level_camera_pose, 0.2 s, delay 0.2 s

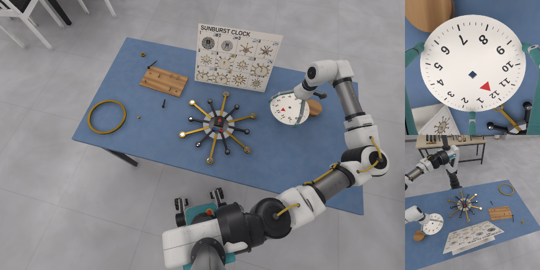R 452 872 482, 1 100 0, -81 1 -58, 175, tips 0 -106 192, 91 52 193, -91 52 193. Base. Camera 1754, -1 93 36, 100 1 0
R613718371501600500419501442175t500500500i500500500m500500500 B500500500

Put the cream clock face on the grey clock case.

R595718367500600500485500401175t500513505i481490507m520489507
